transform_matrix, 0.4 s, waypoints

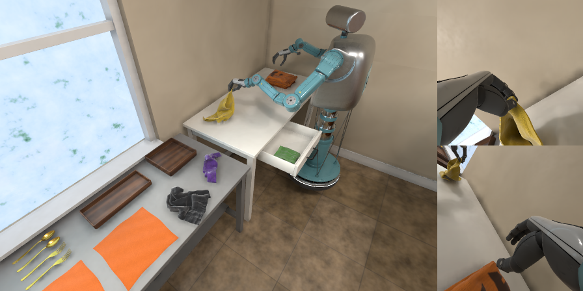R 534 -194 1011, 27 15 -95, 83 47 31, 46, tips 15 17 124, 21 77 125, 4 77 126. L 623 401 996, 51 10 -86, -84 -16 -52, 0, tips 16 -47 121, 22 -54 125, 4 -54 124. Base. Camera -180 1668 1759, 46 -61 -65, -82 -57 -4
right matrix: -0.494 0.827 0.267 0.534 0.869 0.470 0.152 -0.194 0.000 0.308 -0.952 1.011; gripper: 0.046; thumb: 0.015 0.017 0.124; index: 0.021 0.077 0.125; middle: 0.004 0.077 0.126
left matrix: 0.188 -0.841 0.508 0.623 -0.982 -0.162 0.096 0.401 0.002 -0.517 -0.856 0.996; gripper: 0.000; thumb: 0.016 -0.047 0.121; index: 0.022 -0.054 0.125; middle: 0.004 -0.054 0.124
base: 0.000 0.000 0.000

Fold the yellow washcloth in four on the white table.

right matrix: -0.536 0.790 0.298 0.514 0.844 0.498 0.196 -0.157 0.007 0.357 -0.934 1.011; middle: 0.004 0.078 0.126
left matrix: 0.193 -0.826 0.529 0.602 -0.981 -0.163 0.103 0.370 0.002 -0.539 -0.842 1.047; thumb: 0.020 -0.077 0.103; index: 0.019 -0.029 0.112; middle: 0.005 -0.043 0.118
